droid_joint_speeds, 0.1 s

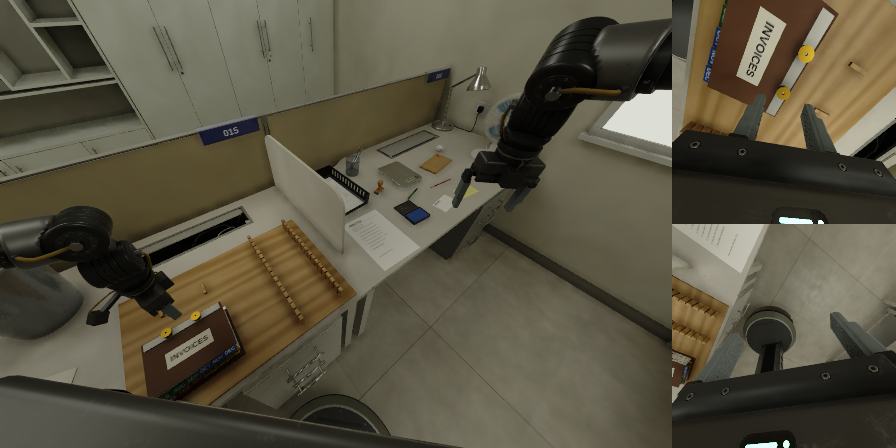R joints 125 28 -126 90 -72 30 147, 568 -285 428, 0 0 -100, 0 -100 0, 110. L joints 79 81 -97 127 -76 -12 -76, 322 472 198, 0 0 -100, 50 86 0, 46. Torso joints 830. Base. Camera 130 10 777, 69 8 -72, 12 -99 0

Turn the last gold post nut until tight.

done
